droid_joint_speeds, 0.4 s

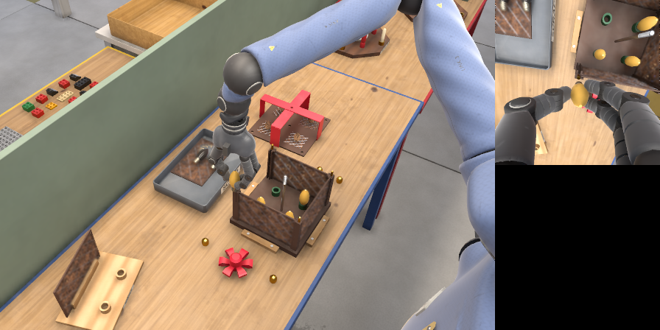R joints 124 34 -121 112 -69 21 -29, 719 -174 213, 0 1 -100, -97 -23 0, 17, tips 0 -20 176, 15 19 177, -15 20 178. Torso joints 636. Base. Camera 172 504 1161, 41 -56 -72, -79 -61 2

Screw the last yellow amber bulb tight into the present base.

[0.21, 0.34, -0.17, 0.10, -0.10, 0.03, -0.67, 0.98, 0.000, 0.000, 0.000, 0.000, 0.000, 0.000, 0.000, 0.000, 0.000, 0.001, 0.000, 0.000, 0.000]
